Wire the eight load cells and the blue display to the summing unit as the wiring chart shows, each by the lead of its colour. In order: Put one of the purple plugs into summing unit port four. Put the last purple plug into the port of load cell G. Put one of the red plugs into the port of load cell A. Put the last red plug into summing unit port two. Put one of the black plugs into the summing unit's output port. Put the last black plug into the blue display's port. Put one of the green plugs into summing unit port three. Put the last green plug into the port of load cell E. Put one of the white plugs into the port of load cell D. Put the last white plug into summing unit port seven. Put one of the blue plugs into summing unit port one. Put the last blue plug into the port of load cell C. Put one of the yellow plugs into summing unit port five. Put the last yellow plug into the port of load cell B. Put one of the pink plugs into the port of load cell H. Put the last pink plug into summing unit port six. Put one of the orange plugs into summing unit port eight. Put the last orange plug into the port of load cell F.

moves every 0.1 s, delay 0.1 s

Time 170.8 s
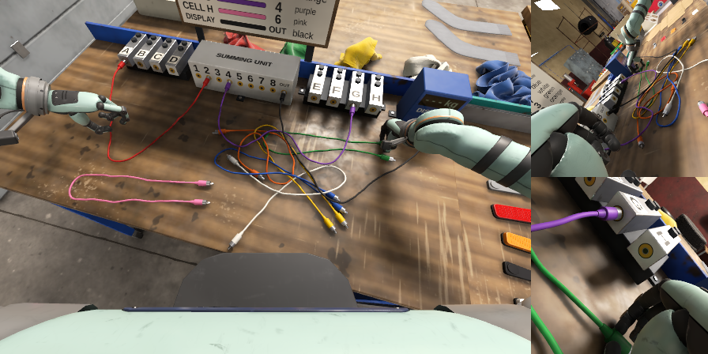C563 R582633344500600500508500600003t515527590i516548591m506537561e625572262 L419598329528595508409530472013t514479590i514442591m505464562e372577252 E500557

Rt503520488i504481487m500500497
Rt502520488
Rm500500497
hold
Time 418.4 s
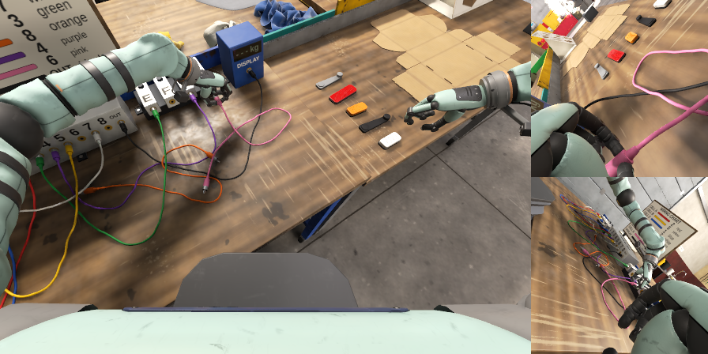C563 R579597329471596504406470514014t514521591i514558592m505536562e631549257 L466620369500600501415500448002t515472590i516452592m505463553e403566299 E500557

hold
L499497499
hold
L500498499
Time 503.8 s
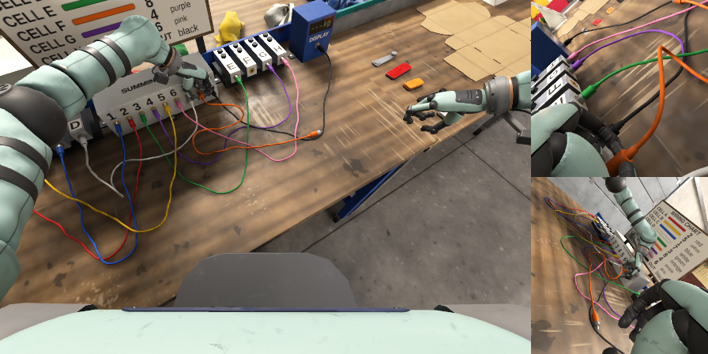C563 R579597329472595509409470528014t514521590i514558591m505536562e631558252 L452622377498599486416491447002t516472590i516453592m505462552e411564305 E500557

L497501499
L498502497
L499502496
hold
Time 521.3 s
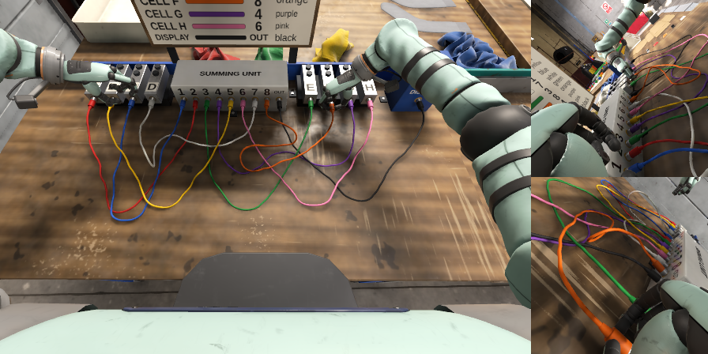C563 R545621364500600492400500498003t516527590i515547592m506538553e588570301 L420597348529595509409530472014t514479590i514442592m505464562e373558268 E500557

R502498510500500500500
R503498508
hold
hold
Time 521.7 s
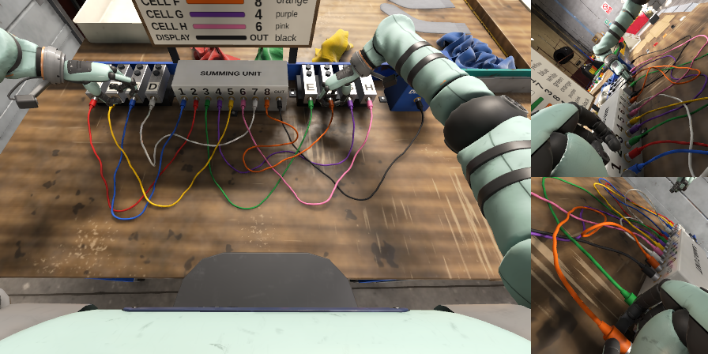C563 R545621368500600492400500498003t516528590i516548592m506538553e582568305 L420597349529595509409530472014t514479590i514442592m505464562e373558270 E500557

hold
R502498499
R502498496
R502499496500500500500
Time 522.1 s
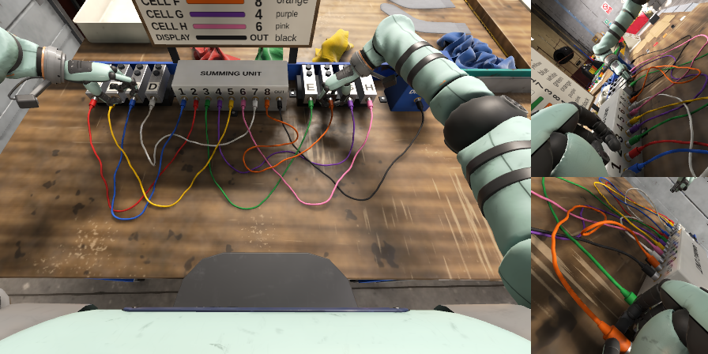C563 R545622368500600493400500498002t516528590i516548592m506538553e582568305 L420597349529595509409530472014t514479590i514442592m505464562e373558270 E500557

hold
hold
R502498497
hold
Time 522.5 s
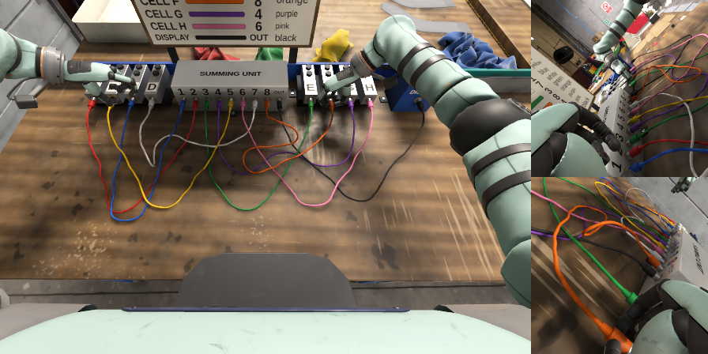C563 R545622367500600493400500498002t515528590i515548592m506538553e584569303 L420597348529595509409530472014t514479590i514442592m505464562e373558268 E500557

hold
Rt502515492i503485490
Rt501505498i501494497
Rt500499500i500501500
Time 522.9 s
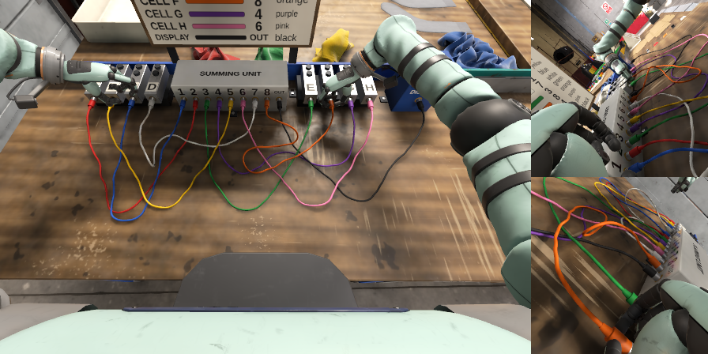C563 R545621367500600493400500498003t515528590i516548592m506538553e584569303 L420597348529595509409530472014t514479590i514442592m505464562e373558268 E500557

Rt500499500
R501499498t500498500i500502500
Rt500497500
Rt500494501i499506499m500499501
Rt500496500i499506499m500499505
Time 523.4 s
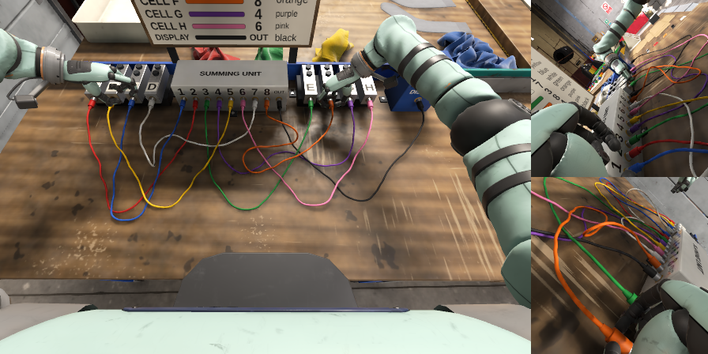C563 R545621367500600493400500498006t515526590i515551593m506538553e584569303 L420597348529595509409530472014t514479590i514442592m505464562e373558269 E500557

Rt500499500m500498506
Rt500502500i500501500m500499506
R501496498t500502500m500500505
R501486493m500500504
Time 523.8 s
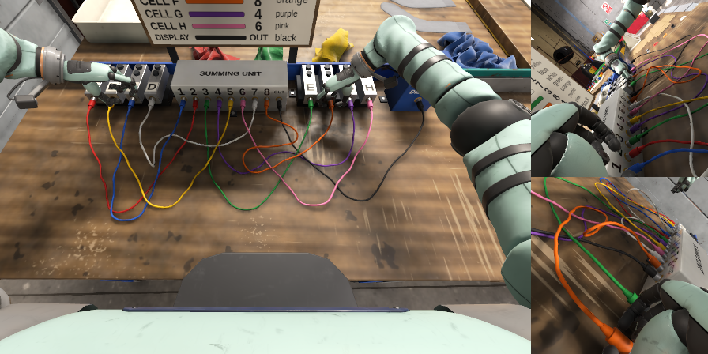C563 R545622367500600493400500498011t515523591i514556592m506536558e584569303 L420597348529595509409530472014t514479590i514442592m505464562e373558269 E500557

R500476487501500500500t500498500i500502500
R497472474504500500500
R490474463506500500500
R472484469505500501500
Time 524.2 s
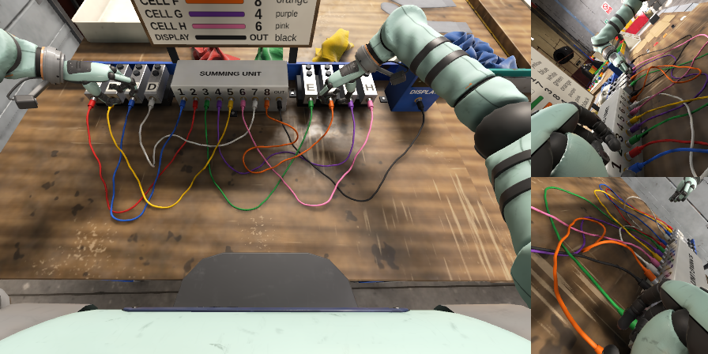C563 R545613361501600496400501498012t515522591i514557592m506536562e595567298 L420597348529595509409530472014t514479590i514442592m505464562e373558268 E500557

R453496482502501501500
R444502491
R446503494499501501500
R457501495
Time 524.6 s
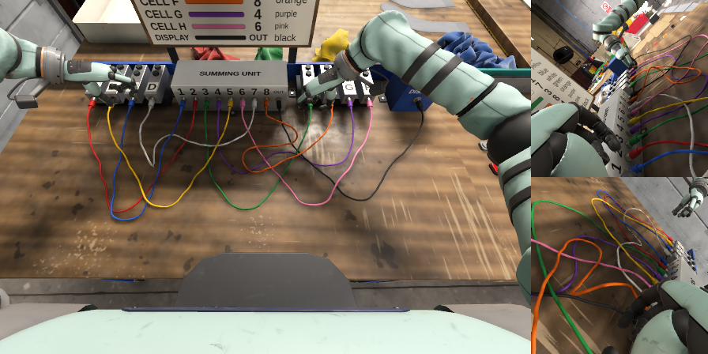C563 R527610353501600501400501499013t515522591i514558592m506536562e595569298 L420597348529595509409530472014t514479590i514442592m505464562e373558269 E500557

R470500495
R485499496
hold
hold
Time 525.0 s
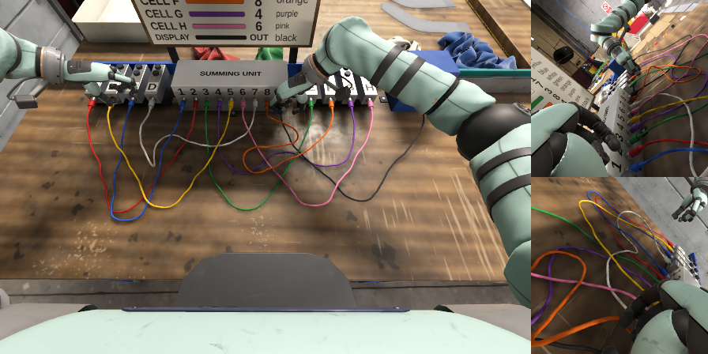C563 R513611351500600500400500500013t515522591i514558592m506536562e587570301 L420597348529595509409530472014t514479590i514442592m505464562e373557269 E500557

hold
hold
hold
R498502507t500502500i500499500
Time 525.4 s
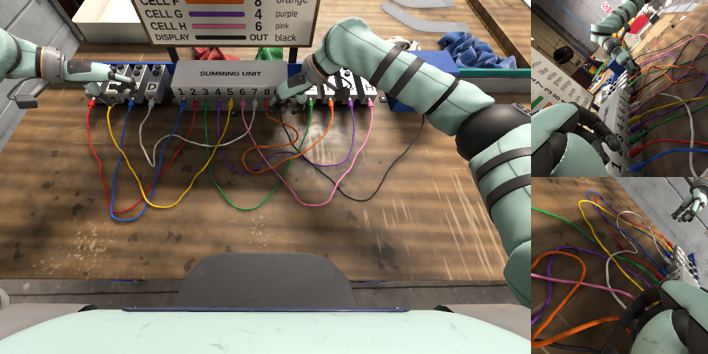C563 R513611351500600500400500500013t515522591i514558592m506536562e587570301 L420597348529595509409530472014t514479590i514442592m505464562e373558269 E500557

R494505516500501500500t500506498i501494498m500500499
R492507520t500502500i500497500m499500500
R492509519t500504498i500496498
R495511512t501510496i502491496m500500498
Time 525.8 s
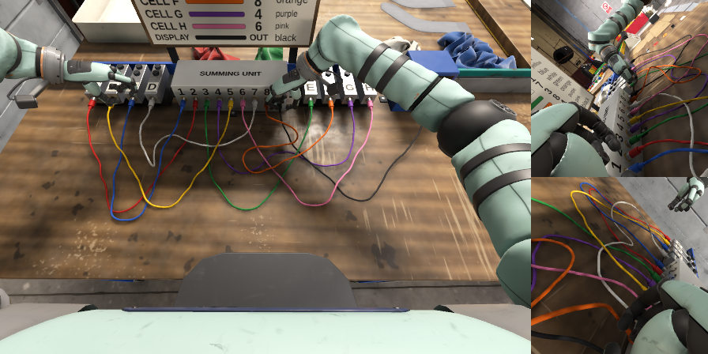C563 R510614358500600499400500500008t515525590i515554591m505536562e580570304 L420597348529595509409530472014t514479590i514442592m505464562e373558269 E500557

R499511505t500500501i500499500m500500501
R501511502t500503499i501495499m500500499
R501511501501500500500t500495503i499504503m500500502
R501507499t500497501
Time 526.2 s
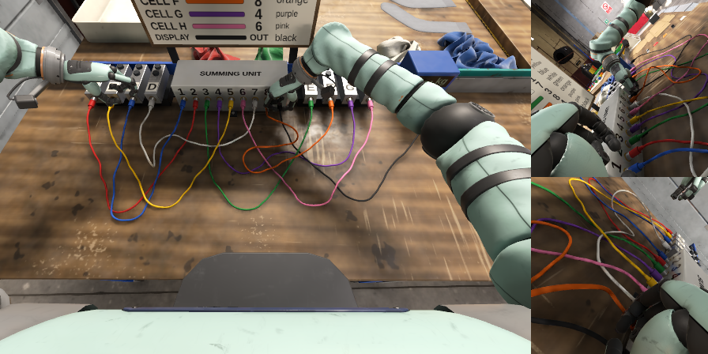C563 R509620361500600500400500501001t515529589i516550590m505536561e575572305 L420597348529595509409530472014t514479590i514442592m505464562e373558269 E500557

hold
R501498499
Rt500503500i500497500
Rt500505500i500495500
hold
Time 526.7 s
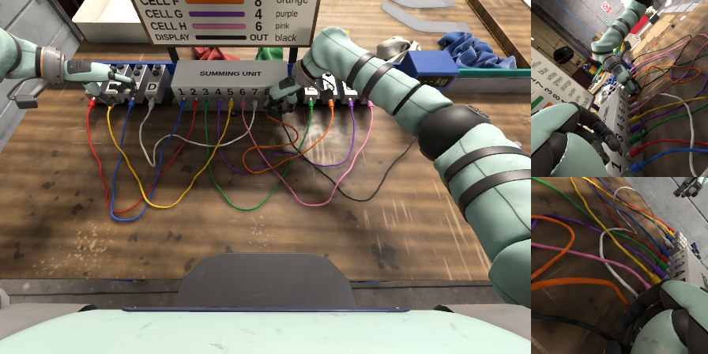C563 R509622361500600500400500500004t515527590i515551592m505536563e574573304 L420597348529595509409530472014t514479590i514442592m505464562e373558269 E500557

Ri501495500
Rt500502500i501495500
Rt500502500i501495499
Rt500503500i501495499
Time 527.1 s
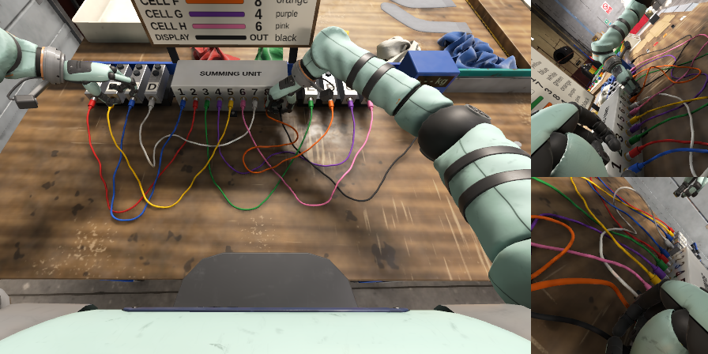C563 R509621361500600500400500500000t515531590i516545592m505536563e574573304 L420597348529595509409530472014t514479590i514442592m505464562e373558269 E500557

Rt500504500i500495499
R501499500t500504500i500496499
R501498504t500505500i500496499
R501498508t501508495i502492495m500500499
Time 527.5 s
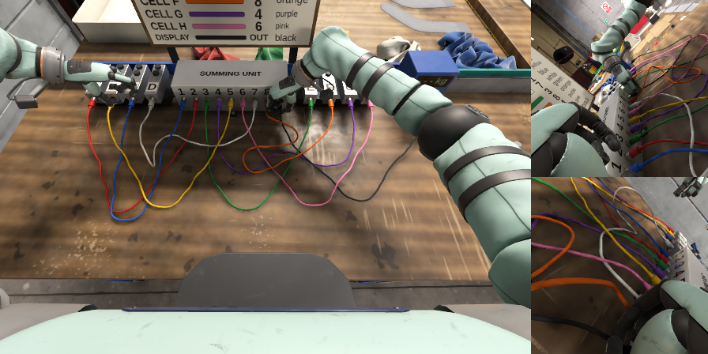C563 R509621361500600500400500500000t515532592i516543592m505536563e574573304 L420597348529595509409530472014t514479590i514442592m505464562e373558269 E500557

Rt502516489i504486489m500500497
R502499505t501514491i503488491
Rt500511493i502490493m500500497
Rt500512493m500500497
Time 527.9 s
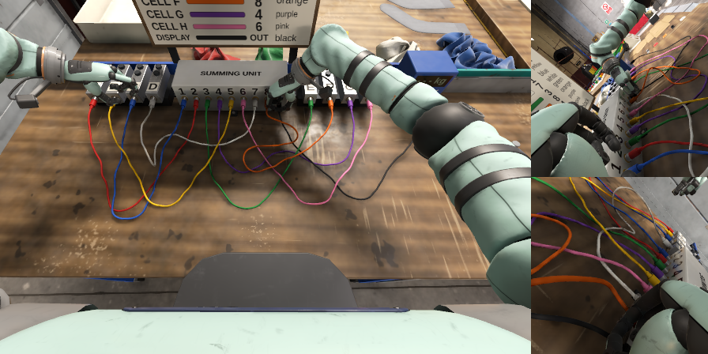C563 R509621364500600500400500500000t516534591i516541591m505536560e572573306 L420596349529595509409530472014t514479590i514442592m505464562e373558270 E500557

R502500504
R502500501t500511494i502491493m500500498
R502500498
R502500497t500506496i501495496m500500501
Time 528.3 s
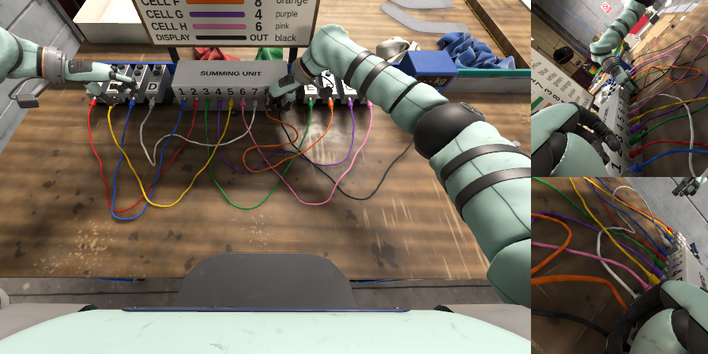C563 R509621363500600501400500500000t516534591i516541591m505536557e572573306 L420597349529595509409530472014t514479590i514442592m505464562e373558270 E500557

Rt499498498i499504499m500500502
Rt499492500i499511500
Rt499492501i498512501m500500502
Rt500494501i499510502m500500502
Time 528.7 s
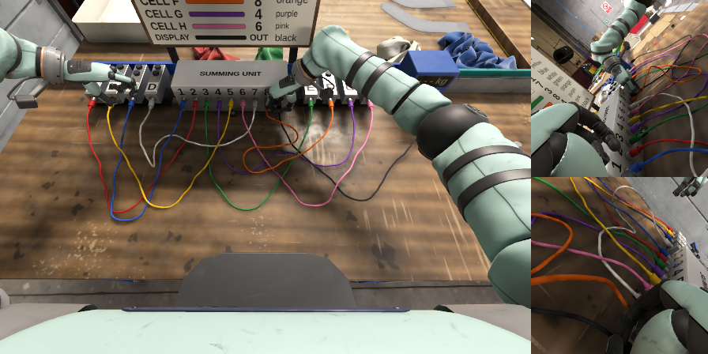C563 R509621362500600500400500500000t515530590i516547590m505536559e574573305 L420597348529595509409530472014t514479590i514442592m505464562e373558269 E500557

Ri499504501
Rt500499500m500500502
R501496498m500500502
R501488496i500499500
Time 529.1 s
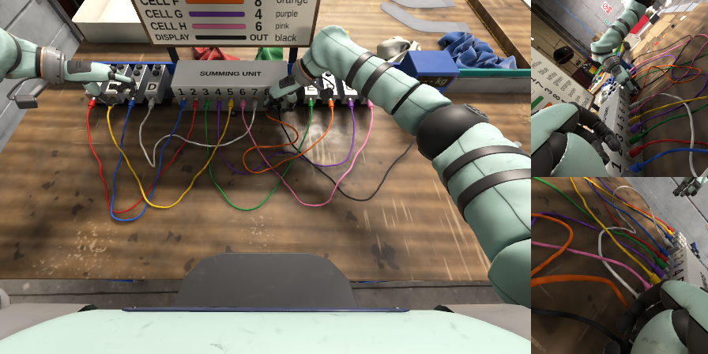C563 R509621362500600500400500500006t515526591i515553592m505536561e574573304 L420597348529595509409530472014t514479590i514442592m505464562e373558269 E500557

R501479494t500497500i500502500e507488503
R501476491t499495500i499504499
R502478489i499504500
R502487492
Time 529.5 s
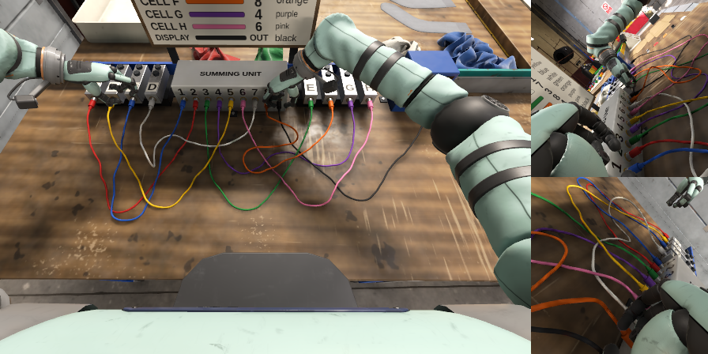C563 R509613359500600501400500501011t514523591i514556591m505536562e578569305 L420597348529595509409530472014t514479590i514442592m505464562e373558269 E500557

R501495496t500499500i500501500
hold
hold
B500500501
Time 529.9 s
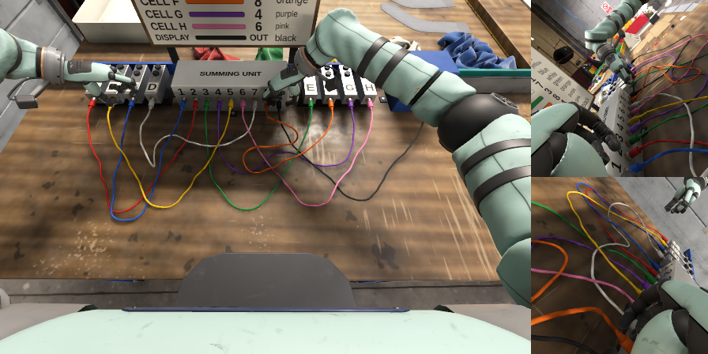C563 R509612358500600500400500501013t514521591i514557591m505536562e579568305 L420597348529595509409530472014t514479590i514442592m505464562e373558269 E500557

B498500510
B495500527
B493500543
B491500554
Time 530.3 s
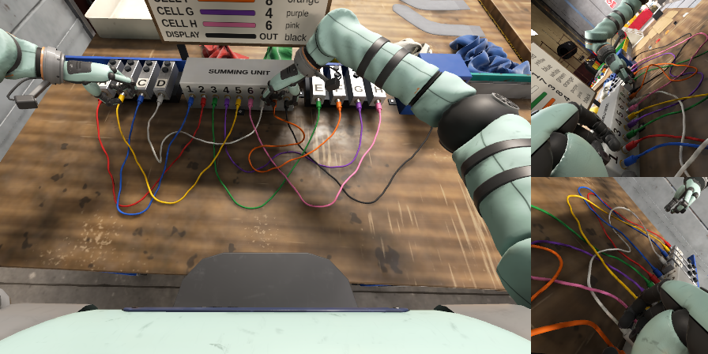C563 R509612357500600500400500500013t514521591i514557591m505536562e580568303 L420597348529595509409530472014t514479590i514442592m505464562e373557270 E500557

B490501559
B490501557
B492500548
B494500533
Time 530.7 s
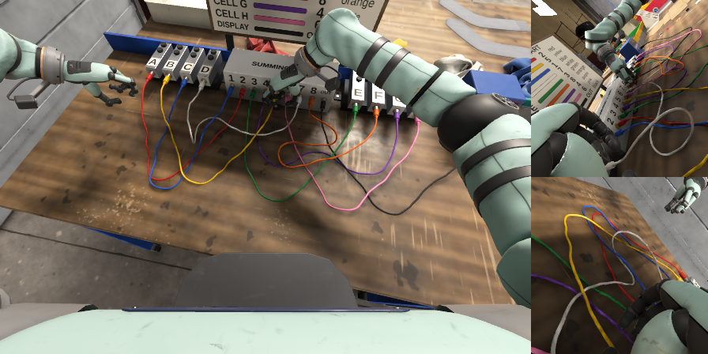C563 R509611358500600500400500500013t514521591i514557591m505536562e582568304 L420597348529595509409530472014t514479590i514442592m505464562e375558272 E500557

B497500515
hold
hold
hold
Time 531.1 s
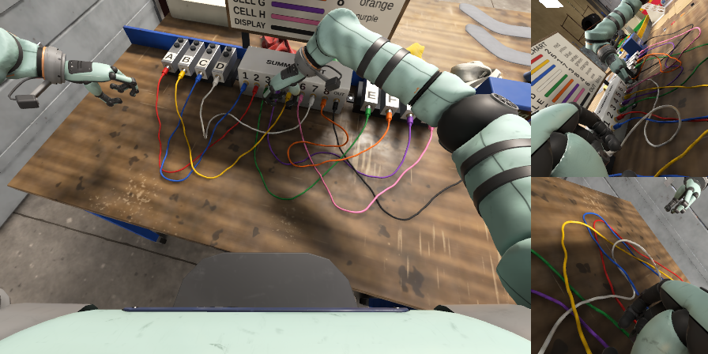C563 R509612358500600500400500500013t514521591i514557591m505536562e579568305 L420597348529595509409530472014t514479590i514442592m505464562e373558269 E500557

hold
hold
hold
hold
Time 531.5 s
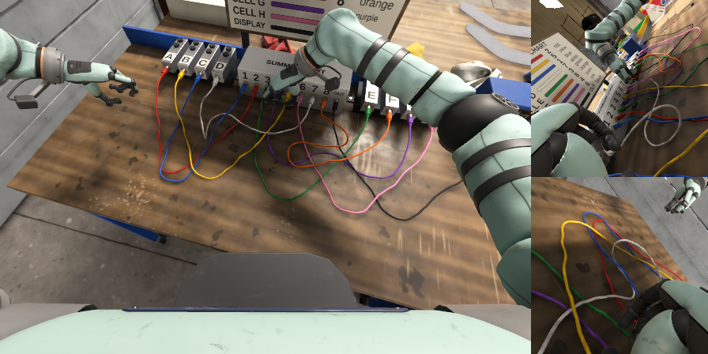C563 R509611358500600500400500500013t514521591i514557591m505536562e580568305 L420597348529595509409530472014t514479590i514442592m505464562e373558269 E500557

hold
hold
R513498496500504500500
R527498494500509500500
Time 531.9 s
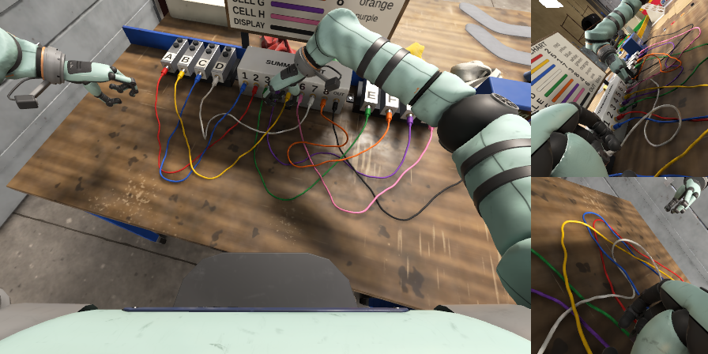C563 R510612358500600500400500501013t514521591i514557591m505536562e579568305 L420597348529595509409530472014t514479590i514442592m505464562e373558268 E500557

R540498492500513500500
R546499491500515501500
R540499492500513501500
R528499494499509500500
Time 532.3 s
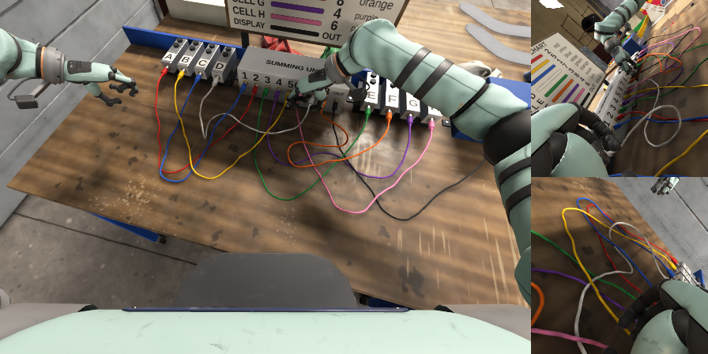C563 R526611355500600501402499521013t514521591i514557591m505536562e595569298 L420597348529595509409530472014t514479590i514442592m505464562e373558269 E500557

R514499497
R504499499
R500499499500500500500
hold
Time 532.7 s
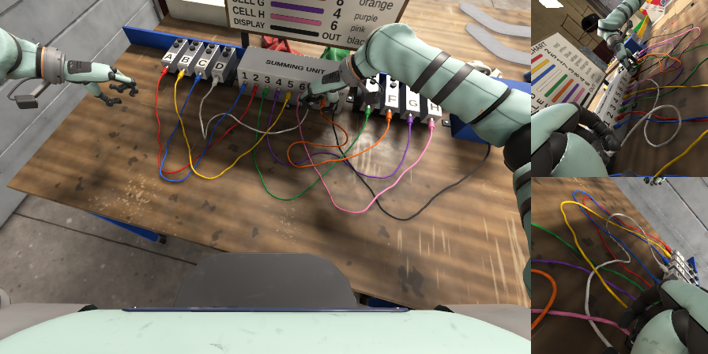C563 R532612354500600500404500526013t514521591i514557591m505536562e601568294 L420597348529595509409530472014t514479590i514442592m505464562e373558269 E500557

hold
R500502508500500498500t500503500i500497500
R499505517499501497500t500502499i500498499
R497507521499501497500t501509497i502492497m500500498
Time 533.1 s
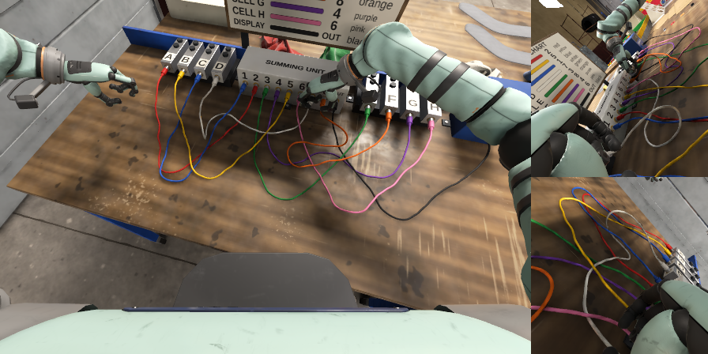C563 R531613357501600500404502527012t514522591i514556591m505536562e600568295 L420597348529595509409530472014t514479590i514442592m505464562e373558269 E500557

R497509520500500497500t500503500i500498500m500501500
R499510514t501505498i501494498m500500499
R501511506t500497502i499501502m500500501
R501512501t500500499i500498500
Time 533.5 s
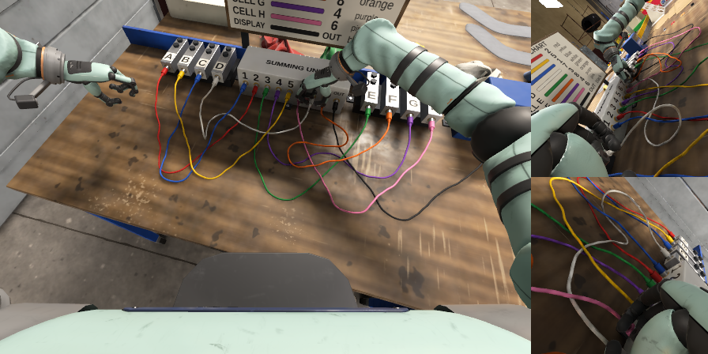C563 R531617364505600498404505527004t515528589i515551590m505537561e592569299 L420597348529595509409530472014t514479590i514442592m505464562e373558268 E500557

R501511500t500506498i501493498m500500498
R501506500t500499501i500502501m500500501
hold
hold
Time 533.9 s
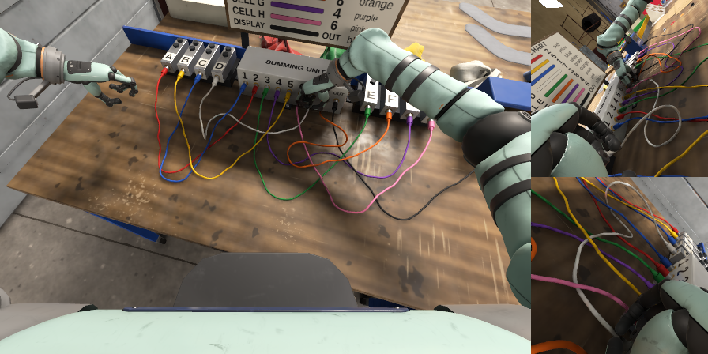C563 R531622365504600499404505527001t515529589i516549590m505536561e590572299 L420597348529595509409530472014t514479590i514442592m505464562e373558269 E500557

Rt500501501i500498501
Rt500505500i500495500
hold
Rt500504500i501495500
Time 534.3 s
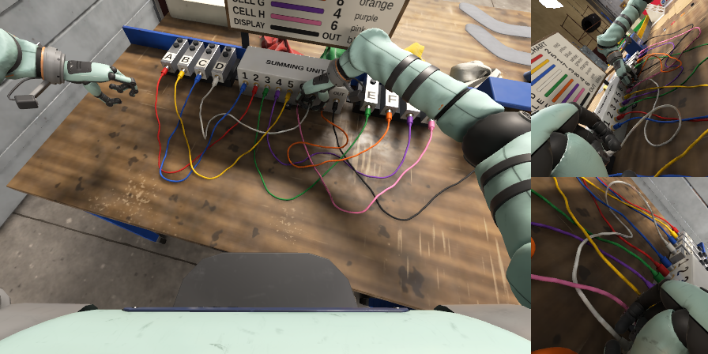C563 R531622365505600499404505527002t515529591i515549592m505536563e590572299 L420597348529595509409530472014t514479590i514442592m505464562e373558269 E500557

Rt500503500i501495500
Ri501495500
Rt500503500i501495499
Rt500504500i501495499
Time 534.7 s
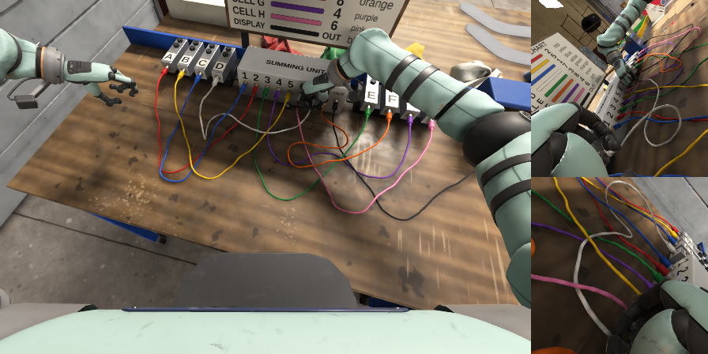C563 R531622365505600499404505527000t515532591i516545592m505536563e590572299 L420597348529595509409530472014t514479590i514442592m505464562e373558269 E500557

Ri501495498
Rt500501499i500499499
Rt501509494i501491493m500500499
Rt502516489i503484488m500500497
R501499499t503522484i504479482
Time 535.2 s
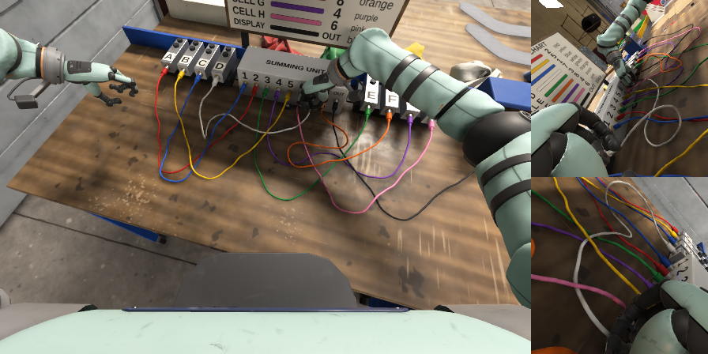C563 R531622365505600499404505527000t515533591i516545593m505536563e590571299 L420597348529595509409530472014t514479590i514442592m505464562e373558269 E500557

R502498503i505480483m500500497
R503498507m500500497
R503498506500500500500t503518487i504483486
Rt502516490i503485489m500500497
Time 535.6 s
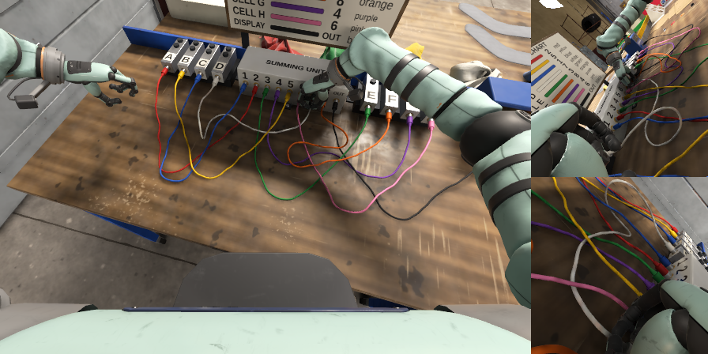C563 R531622366504600499404505527000t515533591i516544592m506536559e589572301 L420597348529595509409530472014t514479590i514442592m505464562e373558269 E500557

Rt502513492i503487491
Rt501510494i502490493
Rt500507496i501493496
R503499501t500505497i501495497m500500501
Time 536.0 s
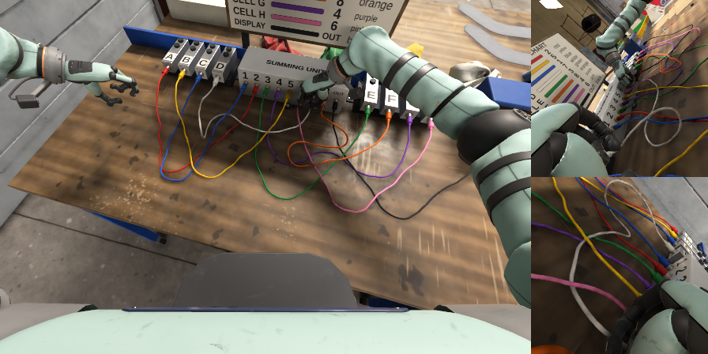C563 R531621367505600499404505527000t515533591i516544592m506536556e588572301 L420597349529595509409530472014t514479590i514442592m505464562e374558270 E500557

R502499498
R502500498t500503498i500498498m500500502
Rt500498499i500504499m500500504
Rt500494500i499508499m500500505
